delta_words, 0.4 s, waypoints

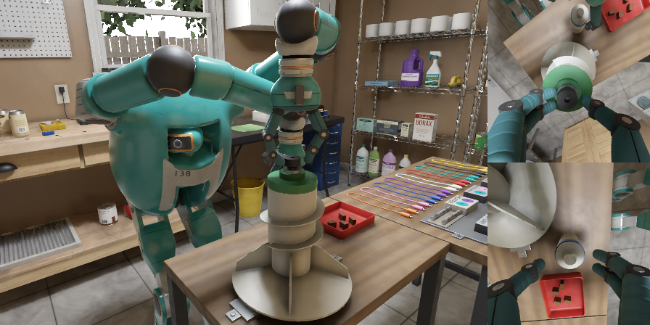R 110 333 781, 0 100 1, -56 -1 83, 71, tips 0 -45 146, 12 44 146, -12 44 146. L 91 169 590, 0 100 0, 100 0 2, 37, tips 0 27 146, 12 -26 147, -12 -26 146. Base. Camera 459, -1 29 96, 100 3 0

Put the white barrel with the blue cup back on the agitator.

R right 0 open 1t500500500i500500500m500500500 L away 2 ccw 48 close 12t500493500i500506500m500505500 B500500500
